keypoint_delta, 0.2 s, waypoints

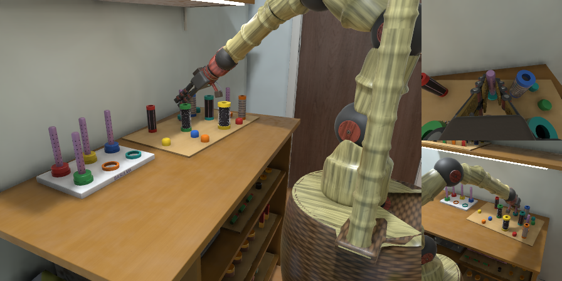R -122 297 1246, -65 65 40, 53 0 85, 16. Camera 390, 0 36 93, 100 1 0

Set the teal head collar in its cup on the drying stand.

R503488497504499508495500493
